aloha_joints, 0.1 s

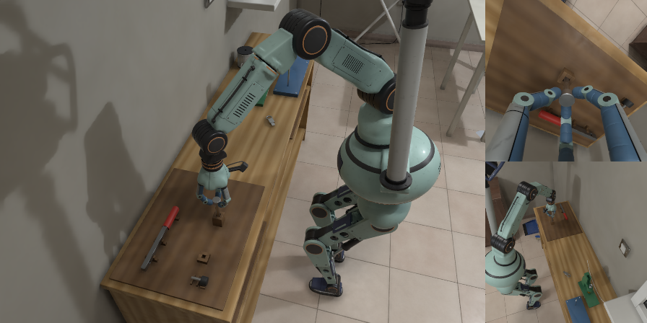R joints -42 38 89 -8 46 -46, 396 374 123, 0 0 -100, -5 100 0, 21, tips 0 -17 146, 16 10 147, -16 9 146. Torso joints 246. Base. Camera 89 1068 1018, 22 -68 -70, -96 -28 -2
[-0.728, 0.669, 1.545, -0.143, 0.811, -0.802, 0.15, 0.000, -0.017, 0.146, 0.016, 0.010, 0.147, -0.016, 0.009, 0.146, 0.246, 0.000, 0.000, 0.000]

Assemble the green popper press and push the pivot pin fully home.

[-0.728, 0.665, 1.546, -0.143, 0.814, -0.802, 0.04, 0.000, -0.008, 0.143, 0.004, 0.002, 0.140, -0.005, 0.003, 0.141, 0.246, 0.000, 0.000, 0.000]
